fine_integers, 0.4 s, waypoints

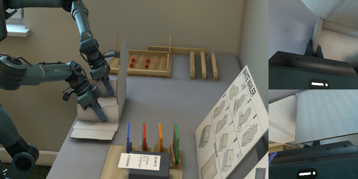R 548 -108 823, 56 1 -83, -1 100 0, 2. L 541 121 829, 42 1 -91, 1 -100 -1, 8. Base. Camera 801 -1561 1575, -9 91 -40, 99 11 2
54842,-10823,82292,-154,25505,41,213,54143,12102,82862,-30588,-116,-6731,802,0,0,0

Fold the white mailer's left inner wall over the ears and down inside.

54838,-10623,81997,-185,25574,286,4212,54255,12339,82255,-30548,-125,-6807,799,4,21,4
